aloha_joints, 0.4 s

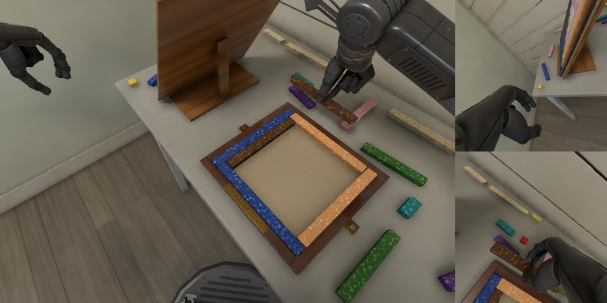R joints 89 34 -65 95 57 -109 96, 568 -171 876, -13 22 -97, 70 -67 -24, 18, tips 15 30 124, 23 63 126, 7 63 125, -10 41 57, -21 41 52. L joints 66 81 -31 110 83 -79 16, 479 406 953, 1 0 -100, -98 17 -1, 34, tips 15 -22 125, 24 -72 126, 6 -72 126, -10 -40 66, -21 -38 59. Torso joints 173. Base. Head 6 47. Camera 159 10 1239, 54 7 -84, 10 -99 -2
[1.144, 1.410, -0.545, 1.918, 1.446, -1.371, 0.274, 0.36, 0.015, -0.022, 0.125, 0.024, -0.072, 0.126, 0.006, -0.072, 0.126, -0.010, -0.040, 0.066, -0.021, -0.038, 0.059, 1.552, 0.588, -1.143, 1.667, 0.999, -1.898, 1.672, 0.19, 0.015, 0.030, 0.124, 0.023, 0.063, 0.126, 0.007, 0.063, 0.125, -0.010, 0.041, 0.057, -0.021, 0.041, 0.052, 0.173, 0.000, 0.000, 0.000, 0.106, 0.821]

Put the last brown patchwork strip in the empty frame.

[1.146, 1.408, -0.544, 1.917, 1.444, -1.374, 0.274, 0.36, 0.015, -0.022, 0.125, 0.024, -0.072, 0.126, 0.006, -0.072, 0.126, -0.010, -0.040, 0.066, -0.021, -0.039, 0.059, 1.778, 0.633, -1.432, 2.026, 1.327, -1.826, 2.132, 0.03, 0.016, 0.039, 0.121, 0.023, 0.059, 0.124, 0.006, 0.058, 0.123, -0.010, 0.043, 0.056, -0.021, 0.041, 0.052, 0.173, 0.000, 0.000, 0.000, 0.107, 0.822]
